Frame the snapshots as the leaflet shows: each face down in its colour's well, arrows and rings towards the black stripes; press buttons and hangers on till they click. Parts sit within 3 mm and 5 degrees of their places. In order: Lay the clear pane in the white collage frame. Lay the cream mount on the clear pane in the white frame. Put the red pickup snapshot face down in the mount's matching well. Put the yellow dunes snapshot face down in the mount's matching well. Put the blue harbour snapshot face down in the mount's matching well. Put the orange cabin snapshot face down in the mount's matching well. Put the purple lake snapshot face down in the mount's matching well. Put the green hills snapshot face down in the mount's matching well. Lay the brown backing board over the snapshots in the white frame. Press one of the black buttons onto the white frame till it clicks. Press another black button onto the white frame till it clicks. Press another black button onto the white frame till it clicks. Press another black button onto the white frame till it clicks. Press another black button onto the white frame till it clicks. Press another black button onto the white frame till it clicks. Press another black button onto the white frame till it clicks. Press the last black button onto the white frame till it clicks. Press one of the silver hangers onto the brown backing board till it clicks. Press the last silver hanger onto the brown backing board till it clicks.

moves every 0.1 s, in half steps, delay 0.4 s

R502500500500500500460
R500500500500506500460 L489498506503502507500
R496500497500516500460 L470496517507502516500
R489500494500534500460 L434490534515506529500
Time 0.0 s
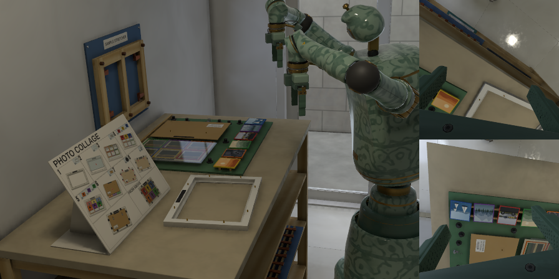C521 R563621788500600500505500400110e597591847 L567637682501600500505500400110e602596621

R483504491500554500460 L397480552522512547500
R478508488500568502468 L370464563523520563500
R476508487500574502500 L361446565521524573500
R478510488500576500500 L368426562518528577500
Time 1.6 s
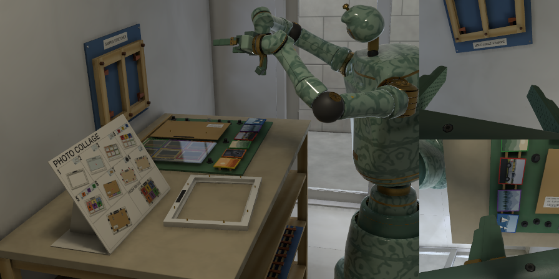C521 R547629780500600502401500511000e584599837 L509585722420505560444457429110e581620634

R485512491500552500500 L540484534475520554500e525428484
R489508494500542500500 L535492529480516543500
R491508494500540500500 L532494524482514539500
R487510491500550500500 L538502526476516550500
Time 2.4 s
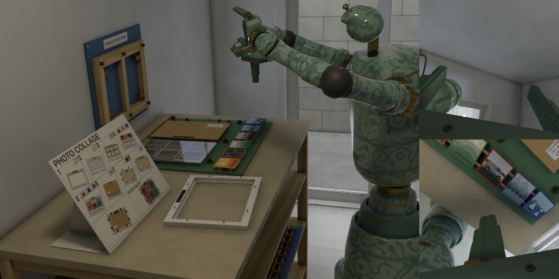C521 R539635775503600501446500584000e577605831 L523572740458475587494405470110e587602634

R478518488500576500500e489512484 L539586518451528566500
R478518486500578500500e489514484 L529600506447528565500
R478520486500578500500e489514484 L518608493445528563500
R478520486500576500500e487524483 L506618481440530560500
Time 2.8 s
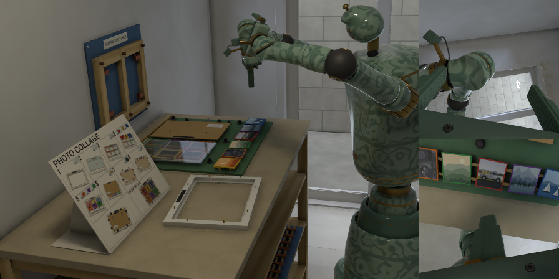C521 R534639772503600500497500600000e574609827 L534582747486490598540408497110e591590638

R476520487498576500500e487524483 L494622466437530555500
R476522487498576500500e490520486 L483624448433528550500
R478522488500576500500e491518484 L474622432430528546500e492492531
R478524486500574500500e491520484 L468620412425526539500e486506522
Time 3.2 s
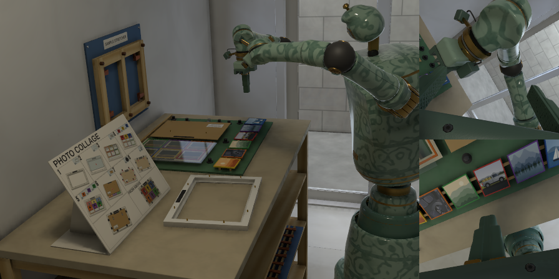C521 R529643769503600498552500585000e571612824 L539604747503527596579440514110e591586644

R478526486500570500500e492518486 L459614394421524532500e482512521
R483520491500556500500e494516491 L460598380419518521500e481512525
R489512494500538502500e497512493 L465582375420512511500e481516527
R496506497500520502500 L475556394434506504500e481516523
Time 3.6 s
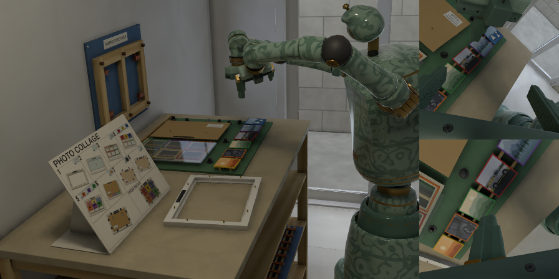C521 R524648766502600496590500544000e569616820 L535630734504571571597480515110e590583651

R500502498 L486532426455500500500e486512518
L493514460476498499500e492506511
L500506488490498500500
L502500500
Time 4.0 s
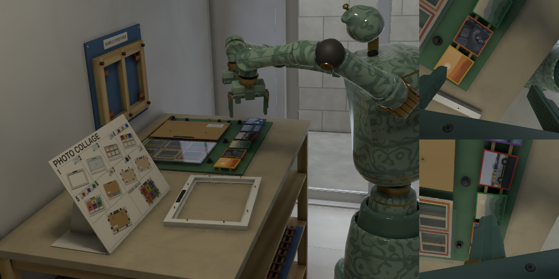C521 R521652764500600495600500509000e567620818 L526650709499598521600500507110e586586655

hold
hold
hold
hold
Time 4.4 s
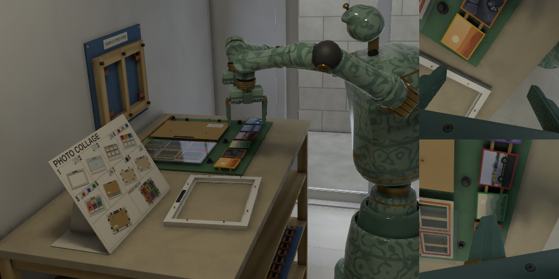C521 R521652764500600495600500508000e567620818 L525653702499600505600500507110e584587657

R502496500
hold
R502498500
hold
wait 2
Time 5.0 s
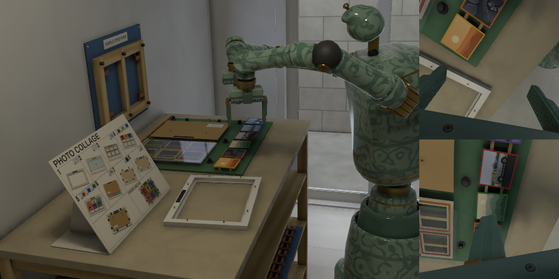C521 R521652764500600495600500508000e567620818 L525653702499600505600500507110e584587657

B501502498
B504505495
L502500498 B506509492
B508512490
B510515487
L502498500 B513518484
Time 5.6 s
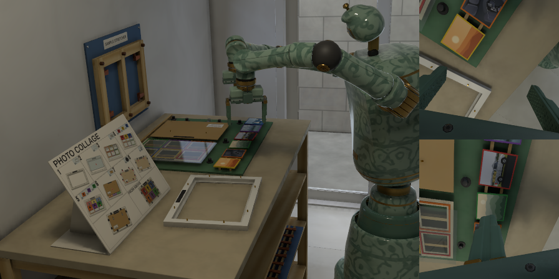C521 R521652764500600495600500508000e568620818 L525653702499600505600500507110e584587657

B515520482
B516523480
B517525478
B519527476
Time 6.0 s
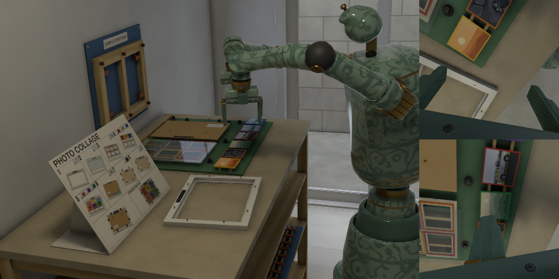C521 R518652764500600495600500504000e567620815 L520653701499600505600500504110e579587655

B520528475
B521529474
B521529473
B521530473
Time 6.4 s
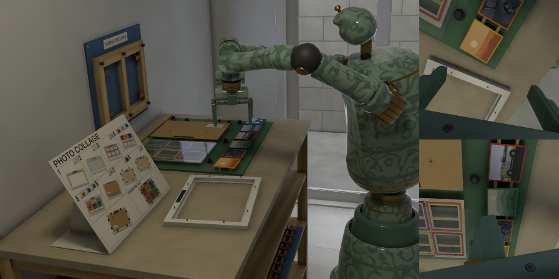C521 R513652762500600495600500498000e565620812 L512653700500600505600500497110e568587650

B521530473
B522530473
B521529474
B520528475
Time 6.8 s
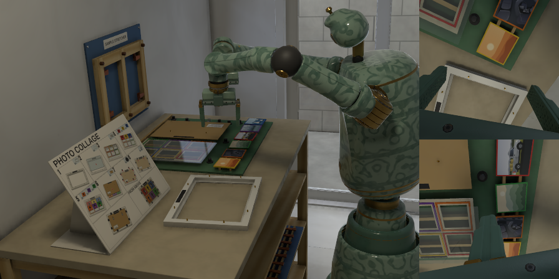C521 R507652762499600495600500490000e563620807 L501653700500600505599500490110e553587646

B519526476
B517524478
B516523480
B514520482
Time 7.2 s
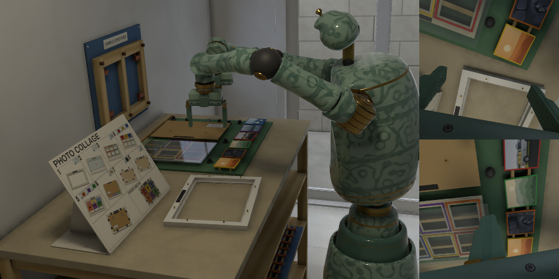C521 R501652762499600495598500483000e560620802 L490653700501600505598500482110e538587642

B512518484
B510515487
B508512490
B506508493
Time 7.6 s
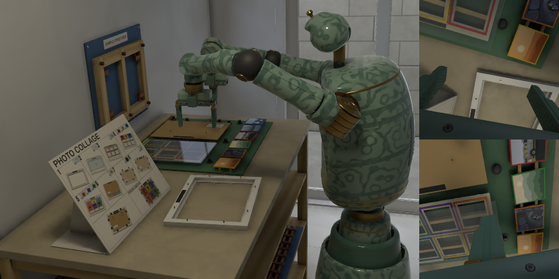C521 R496652762499600495597500476000e558620798 L481653701501600505597500475110e524587640

B504505495
hold
hold
hold
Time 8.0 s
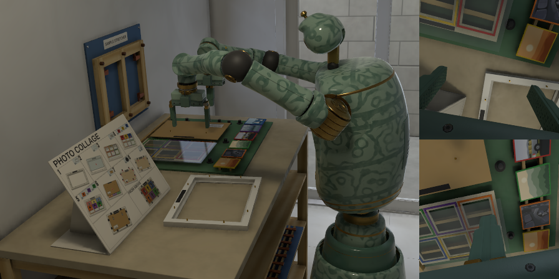C521 R493652762499600495596500473000e556620796 L476653702501600505596500472110e516587639

R500504500 L500506500e494510497
R498520500e499510506 L498520500e483532491
R498540500e496522511 L498538500500500498500e474554485
R498550500500500498500e495532515 L498550500e470564484
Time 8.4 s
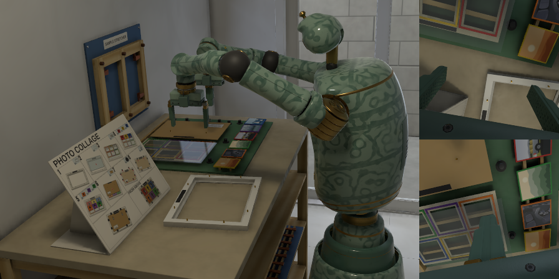C521 R493652762498600495596500472000e556620795 L475653702501600505596500471110e515587640

R500552500e493540517 L500554500e472564487
R502548500e495542517 L502550500e474560487
R502538500e495536515 L502538500e478552490
R502534498e495532515 L502534498e480548490
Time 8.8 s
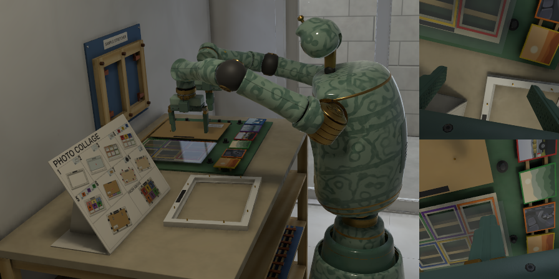C521 R493659762499600496596500472000e556622797 L475659702502600505596500471110e511593638

R502534498e495534517 L504534499e480550488
R502526498500500502500e495530515 L502528498e480550488
R504510499e498514512 L504510499500500502500e485534491
Re501498504
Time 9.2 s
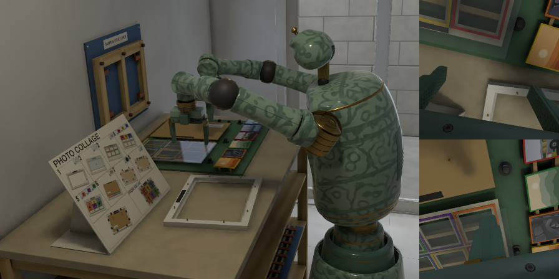C521 R493669762499600496596500472000e554631800 L475670702502600505596500471110e506606635

hold
hold
R500502500
hold
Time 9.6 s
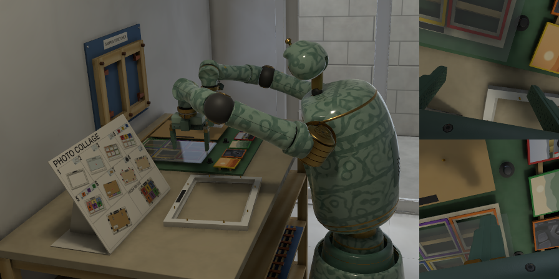C521 R493673762498600496596500472000e553637803 L475674702501600505596500471110e502616632

R493496503 L493496503
R482494507 L482492507
R458492516 L457492514
R434492524 L433490520
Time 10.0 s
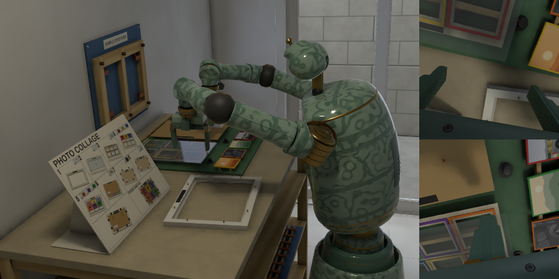C521 R493673762499600495596500472000e553636803 L475674702501600505596500471110e502616632

R426504527500502500500 L424502524498500498500
R430520525 L430520523
R454530520 L452530517
R480532508 L478530508
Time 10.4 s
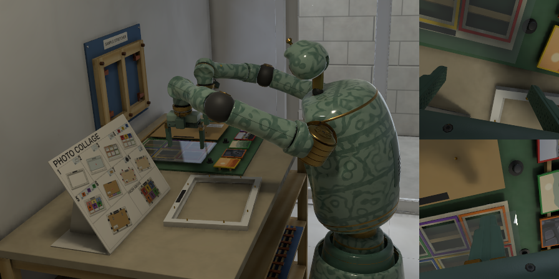C521 R487672765499600495596500472000e551635800 L469673704501600505596500471110e502616635

R498520502 L496518501
R502508498 L502506498
L502500498
hold
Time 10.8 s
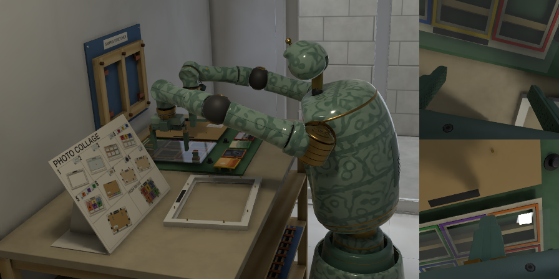C521 R474676769499600495596499471000e544635791 L456677709503600504596498471110e500622649

hold
R502510498 L502512500
R503526494498500500500 L502528500
R501540494 L504542501502500502500
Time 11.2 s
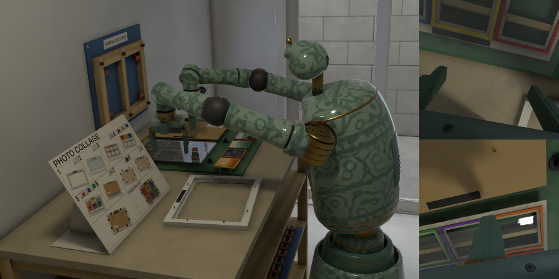C521 R474678769499600495596500471000e544637791 L456679709502600505596499471110e500623649

R501544494 L504546501
R501534494500500502500 L502540498
R503524496 L502528498
R502512498 L503514507
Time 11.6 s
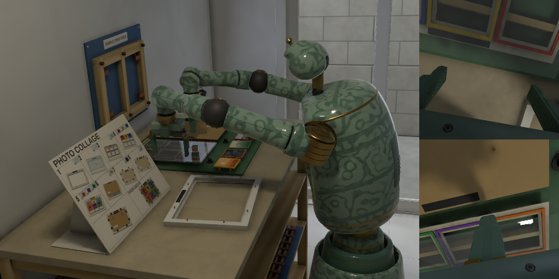C521 R474682768499600494596499471000e544638792 L456683709502600505596499471110e499625649

L507504518
R502500500 L510500524
L510498524
R499498494 L508498522
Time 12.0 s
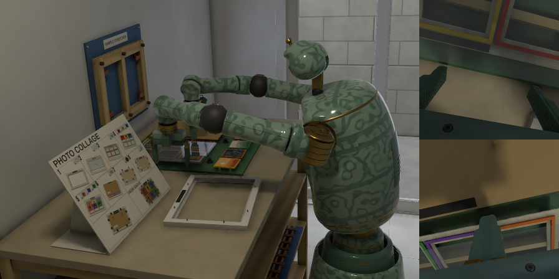C521 R474689768498600494596500471000e544643793 L456691709501600505596500471110e497629646

R497498485 L508498520
R497498481 L507498516500502500500
hold
L509498516
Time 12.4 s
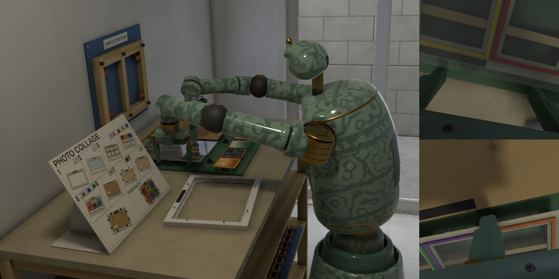C521 R474689768498600494596500471000e544644793 L458691714501600505596500471110e498629650

R497498481
hold
hold
R499492482 L509494516
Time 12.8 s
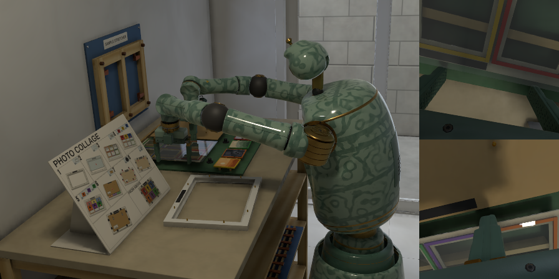C521 R474689768498600496595500470000e543643792 L458691714501600503596500471110e498630653

R499486482 L511486516
R500472480494494501500 L518472514506498499500
R502460478494490501500 L529460510506494499500
R504464476496482501500 L546464505506486499500
R509478475496472501500 L565478502507476497500
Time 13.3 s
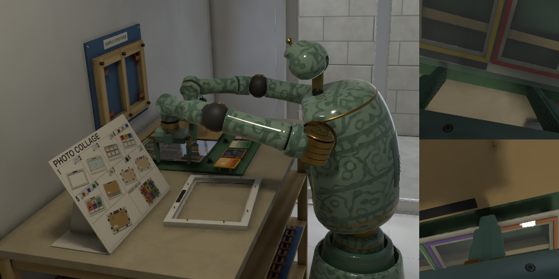C521 R474689768499600497595500470000e543643792 L457691714501600503596500471110e499629653

R510488471494466501500 L575488500507470497500
R510492467492464500500 L580490499506468499500
R511494465494462501500 L579492501506468499500
R511496463494462501500 L578492505506468499500
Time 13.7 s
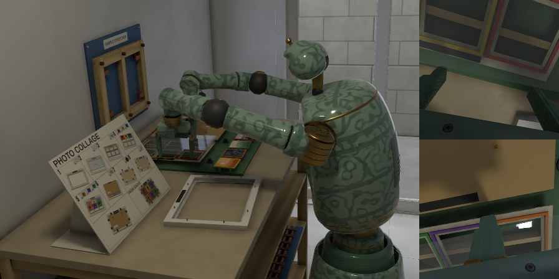C521 R474683768499600497597500476000e543639791 L461685713500600503597501478110e499625649

R511496461494462499500 L576494506506468499500
R510496457492464499500 L572494508508468500500
R511498455492464499500 L570494509508468500500
R513500454492462499500 L567494511508468500500
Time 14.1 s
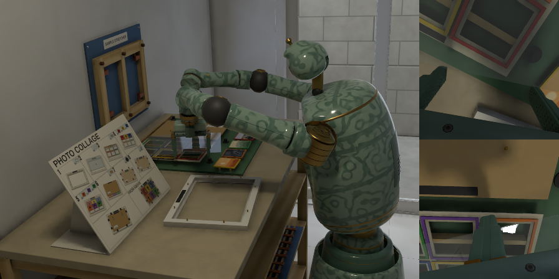C521 R476682766500600497600500500000e544638792 L477684710499600502600501501110e500620640

R513500452492462499500 L563496512508470501500
R514498450493464497500 L561496514508470501500
R514500448494464497500 L558496515508468501500
R516500446493464497500 L556496517507468503500
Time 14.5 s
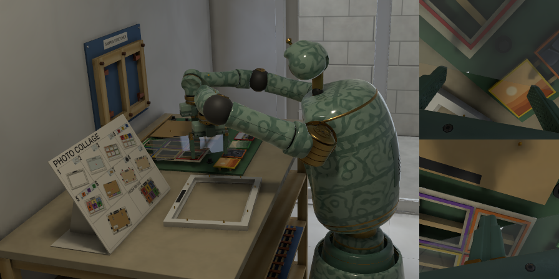C521 R477682763501600497597500525000e544637791 L492684708499600502596501527110e501618636

R516502446493464497500 L552496518507470503500
R519502445493464497500 L550498518507470503500
R519502441494462497500 L547500519507468503500
R521502441495462495500 L543500518507468503500e504492519
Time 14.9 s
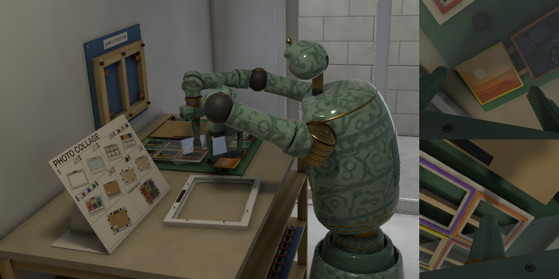C521 R478682757501600498587500549000e543636789 L507684708498600501586501551110e501617636

R523502441493464495500 L539500520507470503500
R523504441493466495500 L535500519507470503500
R523504445495470495500 L529500520507474505500
R523504452495476493500 L519498516507480505500
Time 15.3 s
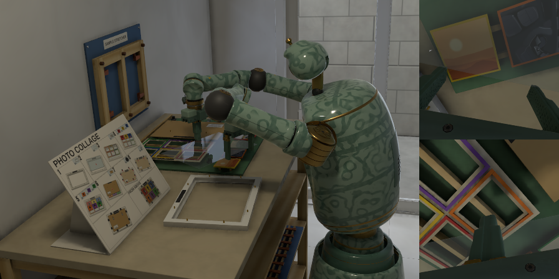C521 R479683749501600499572500570000e541635786 L520685709497600500571501571110e502616640

R522502461495482493500 L510498514505486505500
R520500471495488493500 L502498513505492505500
R518500479
R517500483 L490496510
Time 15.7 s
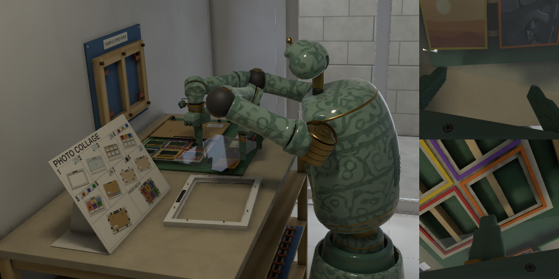C521 R481684741502600499553500585000e540635783 L529686711497600500553501585110e503615645

L488496510505502505500
L488496510
hold
B500505504
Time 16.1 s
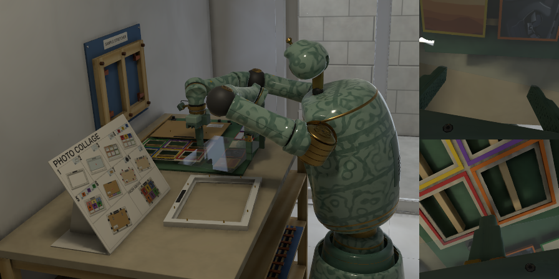C521 R482684737502600499546500589000e539634781 L533686711497600500545501589110e503615648

B498516513
B496529525
R517498477497498493500 B495540536
B493549544
R517500485 B492553548
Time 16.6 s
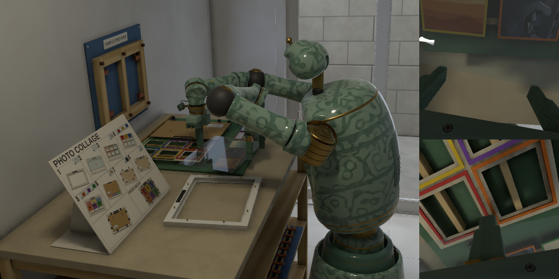C521 R482684737502600499546500589000e538635780 L533686711497600500544501590110e503615646

B492554548
B493550544
B494542537
B496531528
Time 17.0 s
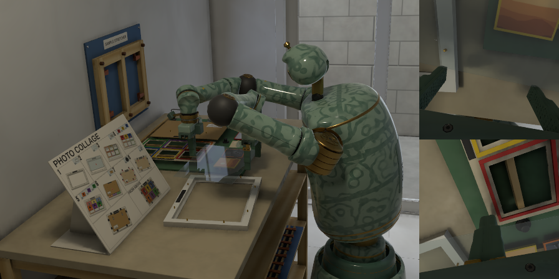C521 R474684707502600499536500593000e527635756 L528686686498600500535501594110e505615619

B498518516
R519500496
hold
hold
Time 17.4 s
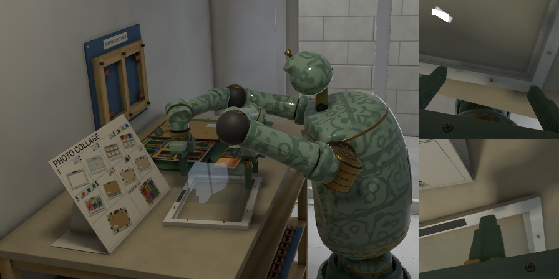C521 R469684665502600500524500597000e515635721 L525686652498600500523500597110e511615583

hold
hold
hold
hold
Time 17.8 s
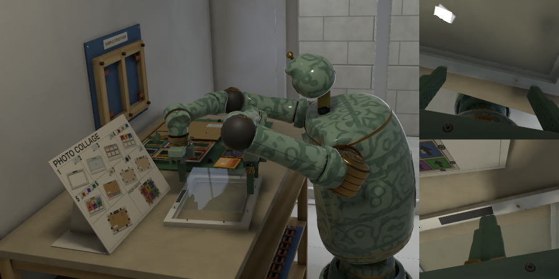C521 R469684657502600500521500598000e513635714 L525686645497600500520500598110e513615576

hold
hold
R518508491 L489502504
R518518493498500491500 L493510505503504505500
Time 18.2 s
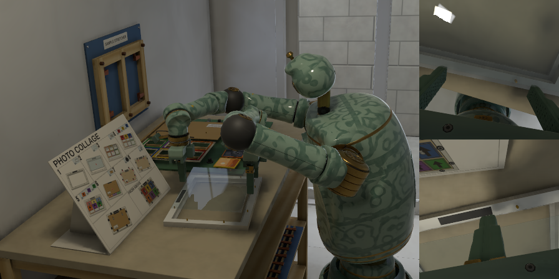C521 R469684657502600499521500598000e513635714 L525686645497600500520500598110e513615576

R515528495498500489500 L495518503
R511532496 L497522504501504504500
R511526496497500493500 L497520504
R511516496 L495514503
R509508496 L495506503
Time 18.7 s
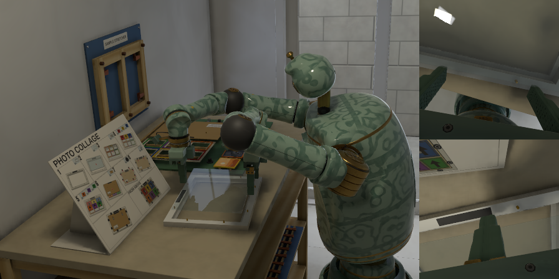C521 R469686657503600499521500598000e513636714 L526688645498600500520500598110e512616576

L493500503502504502500
hold
hold
R509498498498500500500 L493498503501506506500
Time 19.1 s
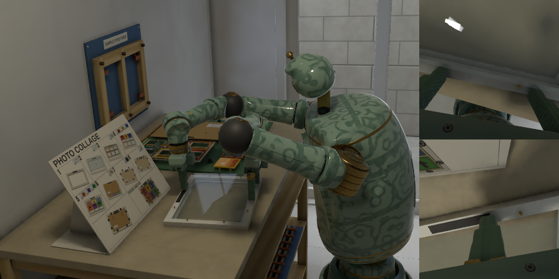C521 R470691657506600498521500598000e512639715 L526692645497600500520501598110e511618577

R508498500496502501500 L493498505499506508500
R506500499 L495500505
R507502497 L495502503
hold
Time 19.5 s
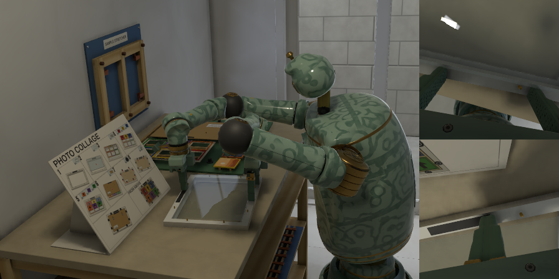C521 R470692657506600498521500598000e512639714 L526692645498600500520501598110e511619577

R507500495 L498498502
R505500497 L502498502
R500498498 L504498501
R496496497 L506496499
